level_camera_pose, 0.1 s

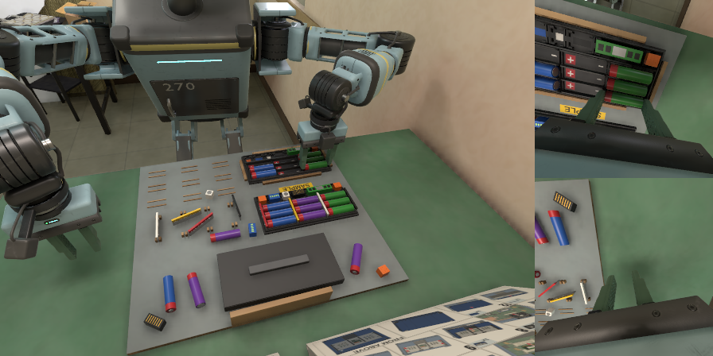R -312 449 267, 0 100 0, -90 0 -43, 28. L 145 509 574, 0 100 0, 97 0 25, 64. Base. Camera 546, 2 71 71, 100 -3 0
R422612317500600500410500457028 L536627394500600500597500525064 B500500500

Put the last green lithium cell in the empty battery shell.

L536627394500600500597500525079
